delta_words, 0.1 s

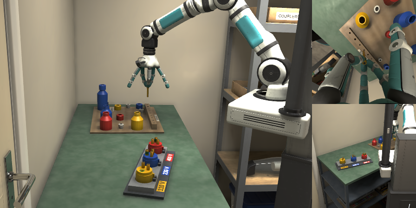R -24 371 1655, 0 100 1, -11 -1 99, 6, tips 0 -10 145, 94 -30 144, 7 10 146, -6 9 146, -93 -31 144. Base. Camera 581, 1 27 96, 100 -4 0

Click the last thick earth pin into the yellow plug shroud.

R right 2 near 65 tipnear 1 ccw 6 open 23t500533470i500500500m481472472r519473473l500500500
